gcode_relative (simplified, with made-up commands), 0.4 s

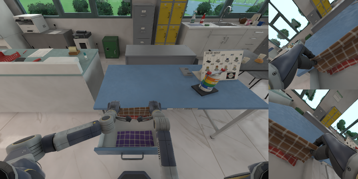R 525 -115 884, 40 0 -92, 92 0 40, 0, tips 16 43 122, 19 58 126, 3 56 124, -12 51 122, -28 53 109. L 525 116 884, 40 0 -92, -92 0 -40, 0, tips 16 -40 125, 22 -54 127, 5 -54 126, -13 -47 122, -28 -49 110. Base. Head 0 44. Camera 115 1 1478, 72 0 -70, 0 -100 0

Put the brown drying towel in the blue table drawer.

T1 G91 G1 X4.6 Y-0.2 Z-36.5 A0.1 B-4.0 C0.1 S0.0
T2 G91 G1 X4.7 Y-0.1 Z-36.2 A0.0 B-4.0 C0.1 S0.0
